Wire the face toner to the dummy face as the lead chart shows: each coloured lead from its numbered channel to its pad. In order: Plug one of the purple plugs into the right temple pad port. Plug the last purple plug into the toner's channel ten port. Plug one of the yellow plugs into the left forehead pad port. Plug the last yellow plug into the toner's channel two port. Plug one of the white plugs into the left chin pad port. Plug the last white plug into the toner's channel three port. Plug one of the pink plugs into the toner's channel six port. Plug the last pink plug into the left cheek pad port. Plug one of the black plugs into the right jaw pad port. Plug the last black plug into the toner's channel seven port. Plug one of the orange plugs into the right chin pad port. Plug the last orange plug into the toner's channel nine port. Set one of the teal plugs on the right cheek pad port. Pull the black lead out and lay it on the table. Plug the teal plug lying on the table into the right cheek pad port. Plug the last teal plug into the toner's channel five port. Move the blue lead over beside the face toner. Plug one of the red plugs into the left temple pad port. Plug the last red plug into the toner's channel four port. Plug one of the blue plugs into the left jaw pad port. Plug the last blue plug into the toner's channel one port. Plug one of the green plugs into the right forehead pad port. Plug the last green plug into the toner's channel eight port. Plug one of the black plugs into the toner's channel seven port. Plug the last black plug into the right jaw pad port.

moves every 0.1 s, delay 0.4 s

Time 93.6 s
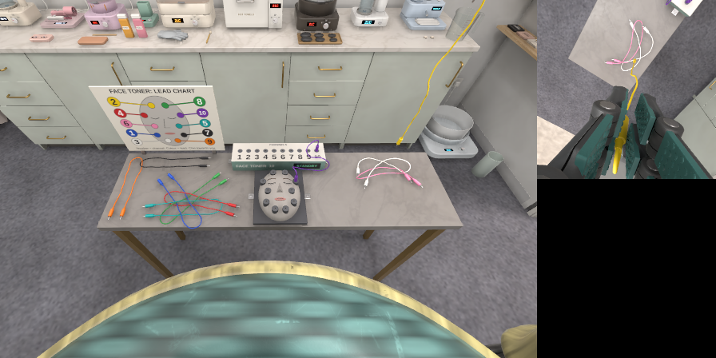C553 R602542396516599505472500596011e559456282

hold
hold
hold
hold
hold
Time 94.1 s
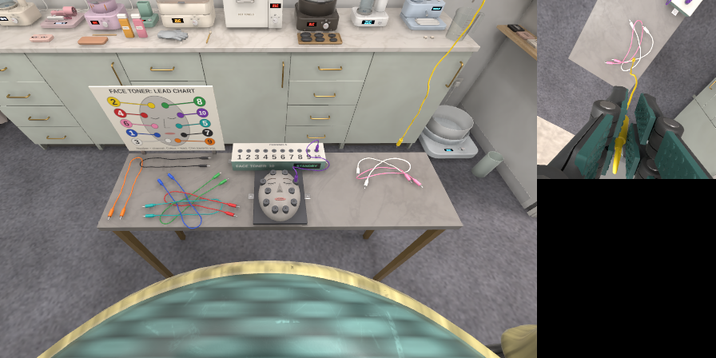C553 R602542396516599505472500596011e559456282

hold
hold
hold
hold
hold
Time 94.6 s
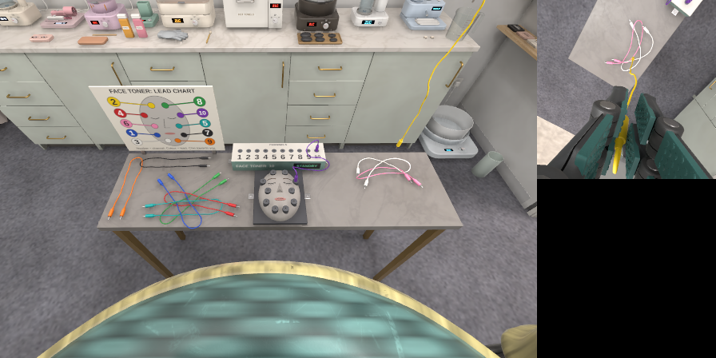C553 R602542396516599505472500596011e559456282

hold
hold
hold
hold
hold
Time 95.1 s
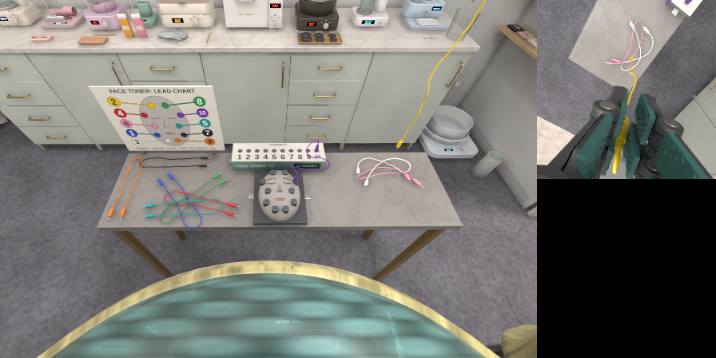C553 R602542396516599505472500596011e559456282

R499501498
R500508491
R500518482501499499500
R501526472501497499500
R501532465500494500500
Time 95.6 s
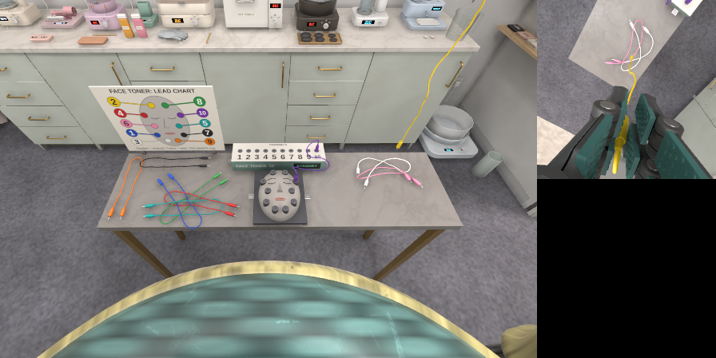C553 R602542396516599505472500596011e559456281

R502534463500492500500
R502536462500490499500e511493476
R500536463500487499500e513494477
R498536463500485499500e496495484
R493537466501484499500e477497493
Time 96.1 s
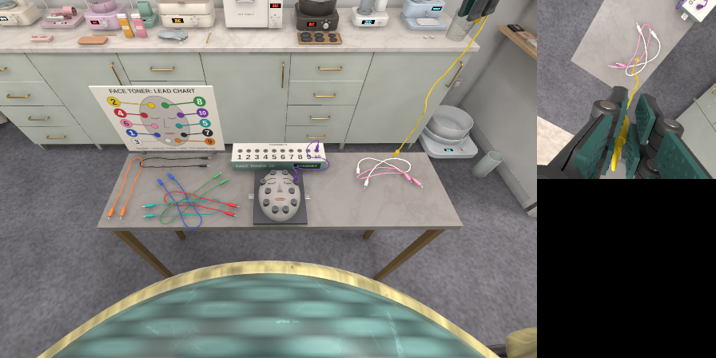C553 R602555383517598507466500594011e560452272

R485538471501483498500e474498498
R475537481500483498500e486500501
R468534490500482499500e498501504
R465531498501482499500e502502508
R462528505502482500500e504503512
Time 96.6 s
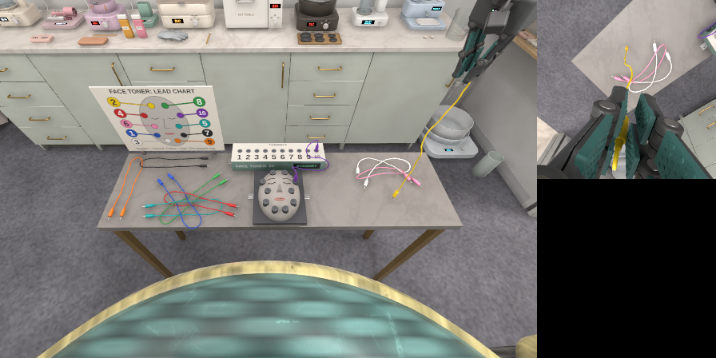C553 R601574365516598512445499583011e558450265

R459527509501482500500e504505516
R460527511501482500500e504507520
R462528513502481500500e504508524
R464529514502481500500e505509528
R465529515502482500500e504512530
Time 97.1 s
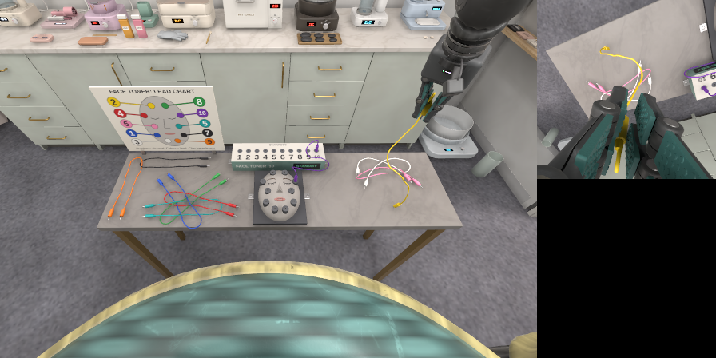C553 R582594362514597519418500557011e554452271

R465530516502482501500e503514532
R464530516502482501500e502515533
R464529516502482501500
R464529516502482501500
R464528516502482501500
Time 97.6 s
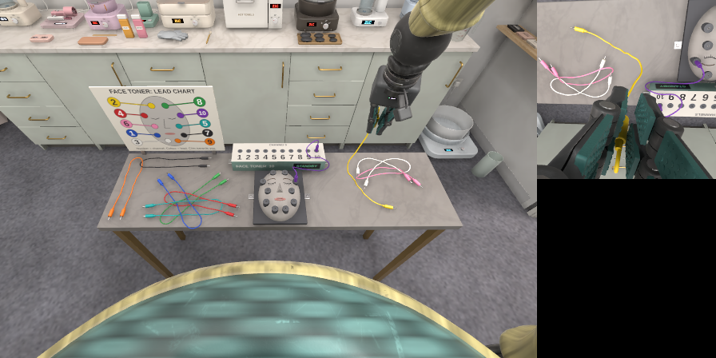C553 R562610369507597525403501526011e554458286

R464528515502482501500
R463527515502482501500
R461527514502482501500
R460527514502482501500
R459528514502484501500
